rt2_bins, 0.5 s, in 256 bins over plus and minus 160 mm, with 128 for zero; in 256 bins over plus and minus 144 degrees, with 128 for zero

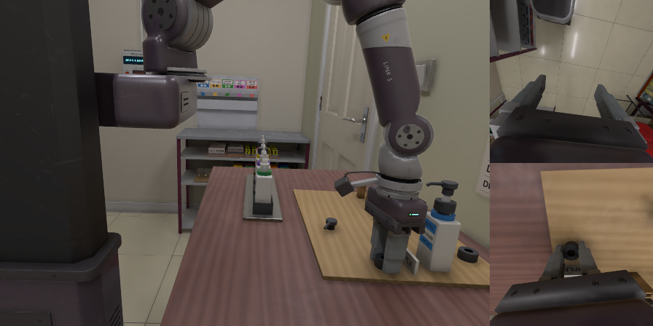R -86 -574 22, 0 0 -100, 99 11 0, 29. L 441 245 273, 0 0 -100, 0 100 0, 94. Base. Camera -554 -312 310, 97 -2 -25, -1 -100 4

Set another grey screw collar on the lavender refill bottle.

0 134 131 138 128 128 133 255 128 128 128 128 128 128 0 128 128 128
